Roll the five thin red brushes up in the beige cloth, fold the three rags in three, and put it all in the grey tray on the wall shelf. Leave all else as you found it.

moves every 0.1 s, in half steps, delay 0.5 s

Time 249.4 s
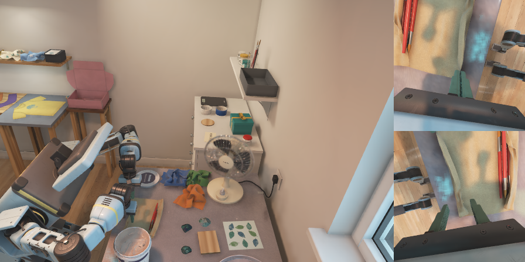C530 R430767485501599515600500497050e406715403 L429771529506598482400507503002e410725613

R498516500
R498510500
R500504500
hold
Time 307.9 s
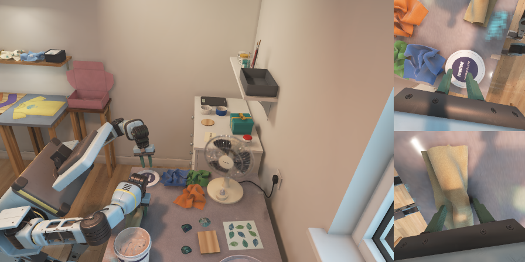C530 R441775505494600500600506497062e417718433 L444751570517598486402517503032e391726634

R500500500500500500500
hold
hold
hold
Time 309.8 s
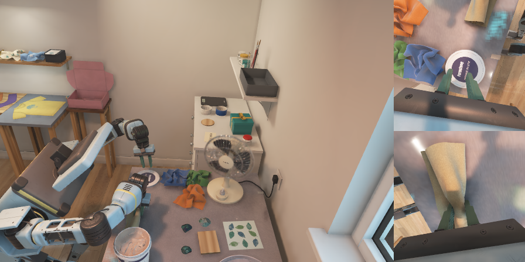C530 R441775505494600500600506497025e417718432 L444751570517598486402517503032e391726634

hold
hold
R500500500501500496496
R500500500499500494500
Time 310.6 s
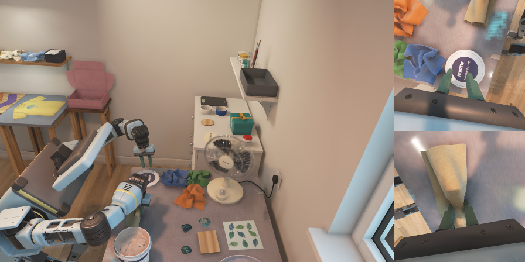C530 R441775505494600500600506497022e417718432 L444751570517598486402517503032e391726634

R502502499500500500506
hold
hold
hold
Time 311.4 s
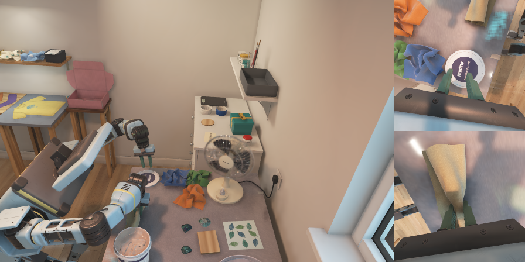C530 R441775505496600500600504497018e417717432 L444751570517598486402517503032e391726634

hold
hold
hold
hold
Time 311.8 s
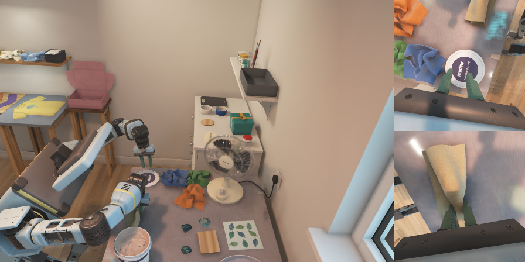C530 R441775505496600500600504497018e417717432 L444751570517598486402517503032e391726634

hold
hold
hold
hold
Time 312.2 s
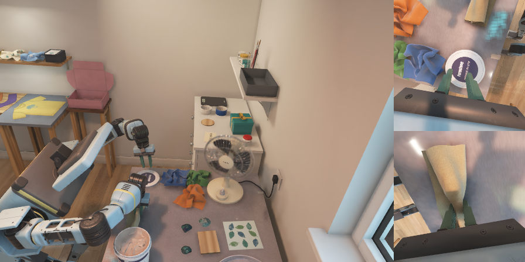C530 R441775505496600500600504497018e417717432 L444751570517598486402517503032e391726634

hold
hold
hold
hold
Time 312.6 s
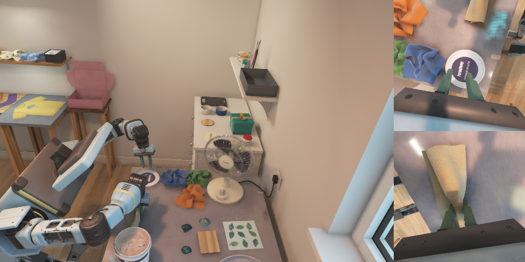C530 R441775505496600500600504497018e417717432 L444751570517598486402517503032e391726634

hold
hold
hold
hold
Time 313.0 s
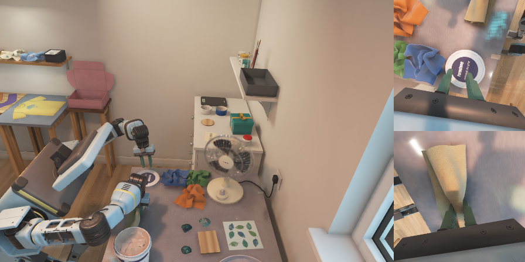C530 R441775505496600500600504497018e417717432 L444751570517598486402517503032e391726634

hold
hold
hold
hold
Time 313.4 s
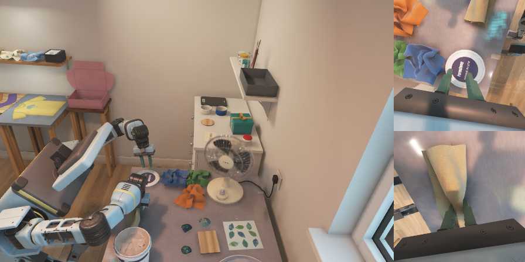C530 R441775505496600500600504497018e417717432 L444751570517598486402517503032e391726634

hold
hold
hold
R500502500499500498500
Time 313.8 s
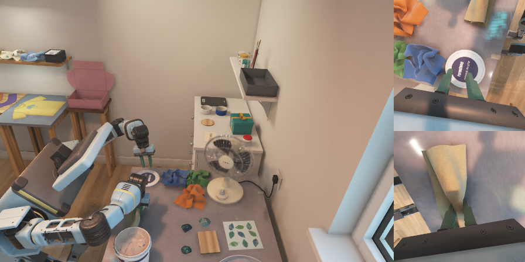C530 R441775505496600500600504497018e417717432 L444751570517598486402517503032e391726634

R500502500499500485500
R498500500499500471500
R496498501498500465500
R494498501498500465500
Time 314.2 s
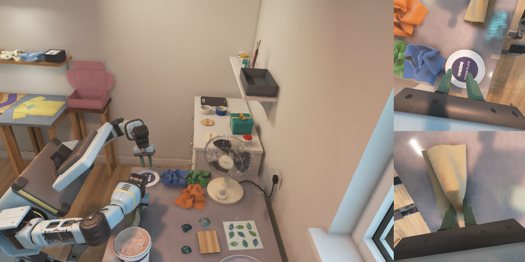C530 R441775505496600500600504497018e417717432 L444751570517598486402517503032e391726634

R494496501500500467500e494486492
R492494500500500467500e498496493
R492496500498500467500e502506500
R489496501498500465500e503508503
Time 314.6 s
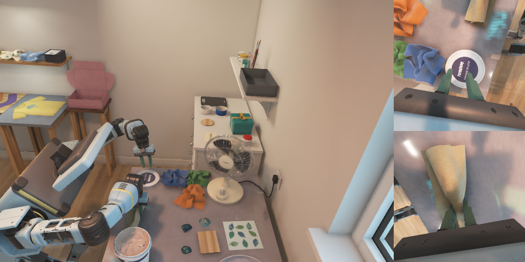C530 R441775505511599500599489497018e416713430 L444751570517598486402517503032e391726634

R487494503499500463500e502500509
R487492501499500463500
R487494501498500467500e502496519
R487496501499500471500e508516516
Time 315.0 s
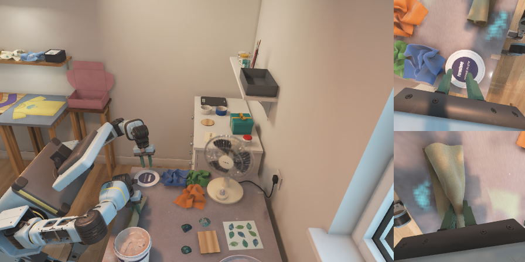C530 R439774505535594499594465497017e415712429 L444751570517598486402517503032e391726634

R487498501498500473500
R490496500498500475500
R494498501500500484500
R498500500499500494500
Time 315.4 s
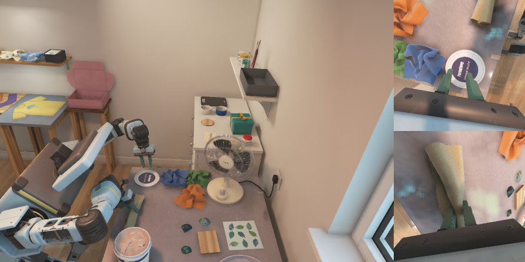C530 R437773505559581498581441497017e415711432 L444751570517598486402517503032e391726634

hold
R500500500
hold
hold
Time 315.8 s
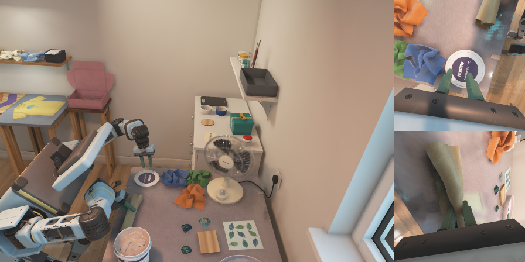C530 R434772505574568498568426498017e416712436 L444751570517598486402517503032e391726634

hold
hold
hold
R504494499500500500523
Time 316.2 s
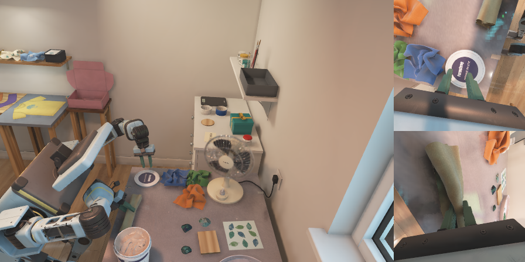C530 R434772505574567498567426498017e416712436 L444751570517598486402517503032e391726634

R508490500
R508488500
R506490499
R498494500
R487496501500500502500
R481498502
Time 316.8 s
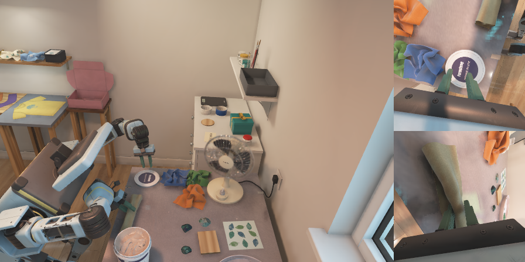C530 R435771505574567498567426498037e416712436 L444751570517598486402517503032e391726634

R479500501501500504500
R479500501501500506500
R480500499500500510500
R477500501501500513500
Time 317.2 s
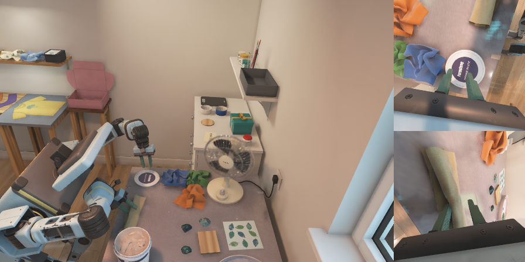C530 R435769505574567498567426498040e415711435 L444751570517598486402517503032e391726634

R479498501501500513500
R485492501501500515500
R494482501500500516500
R498478500500502518500
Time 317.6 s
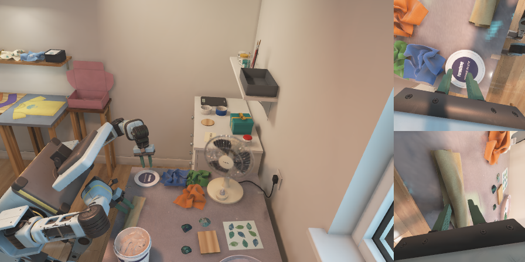C530 R430769505571571498571429498040e415711436 L444751570517598486402517503032e391726634

R498478500502500519500
R508478500502500519500
R519480498501500521500
R525482500501500523500
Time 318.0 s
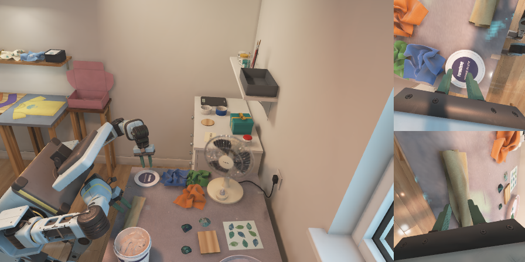C530 R427767505563578498578437498040e415711434 L444751570517598486402517503032e391726634

R525484500501500521500
R523484499501500521500
R521484499501500521500e499500496
R515488499
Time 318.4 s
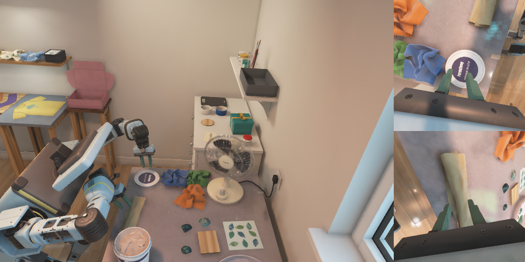C530 R428763505550586498586450497040e415711430 L444751570517598486402517503032e391726634

hold
R500500500500500500500
hold
R500500500
